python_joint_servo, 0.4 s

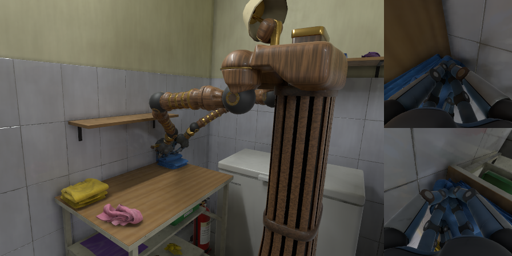R joints 47 89 -124 86 52 -21 -78, 880 -306 78, 62 21 -76, -71 55 -43, 4, tips 0 -10 180, 13 0 181, -2 13 181, -9 1 181. L joints 1 88 -125 70 49 -39 -46, 879 -153 79, 62 -20 -76, 71 56 43, 1, tips 0 9 183, 10 -1 184, 0 -11 183, -10 -1 184. Torso joints 383. Base. Camera -273 1060 592, 57 -81 -17, -81 -58 3
right.servo_j([0.827, 1.548, -2.164, 1.507, 0.903, -0.375, -1.367])
right.gripper.move(0.004)
right.move_thumb(0.000, -0.010, 0.180)
right.move_index(0.013, 0.000, 0.181)
right.move_middle(-0.002, 0.013, 0.181)
right.move_ring(-0.009, 0.001, 0.181)
left.servo_j([0.011, 1.531, -2.183, 1.228, 0.855, -0.681, -0.801])
left.gripper.move(0.001)
left.move_thumb(0.000, 0.009, 0.183)
left.move_index(0.010, -0.001, 0.184)
left.move_middle(0.000, -0.011, 0.183)
left.move_ring(-0.010, -0.001, 0.184)
torso.move(0.383)
base.move(0.000, 0.000, 0.000)

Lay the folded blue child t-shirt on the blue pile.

right.servo_j([0.827, 1.557, -2.165, 1.515, 0.907, -0.378, -1.368])
right.gripper.move(0.000)
right.move_thumb(0.000, 0.002, 0.173)
right.move_index(-0.004, 0.000, 0.171)
right.move_middle(0.000, -0.004, 0.172)
right.move_ring(0.007, 0.000, 0.171)
left.servo_j([0.012, 1.536, -2.180, 1.237, 0.856, -0.687, -0.799])
left.gripper.move(0.000)
left.move_thumb(0.000, -0.007, 0.174)
left.move_index(-0.012, 0.000, 0.173)
left.move_middle(0.000, 0.009, 0.171)
left.move_ring(0.011, 0.000, 0.173)
